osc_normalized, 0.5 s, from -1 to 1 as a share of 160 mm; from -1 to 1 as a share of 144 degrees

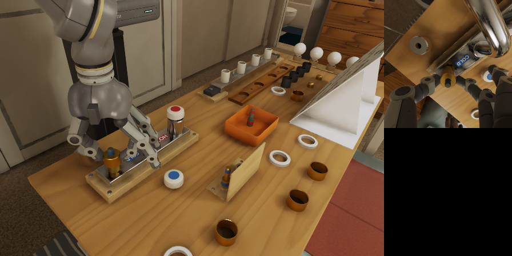R 562 -347 88, 0 0 -100, 67 74 0, 30, tips 0 -28 175, 30 95 176, 0 25 178, -30 95 176. Base. Camera 955 -540 468, -53 61 -60, 73 68 4

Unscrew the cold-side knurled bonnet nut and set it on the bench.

[-0.001, 0.005, -0.008, 0.000, 0.000, 0.000, 0.81, 0.000, 0.000, 0.000, 0.000, 0.000, 0.000, 0.000, 0.000, 0.000, 0.000, 0.000, 0.000, 0.000, 0.000, 0.000]
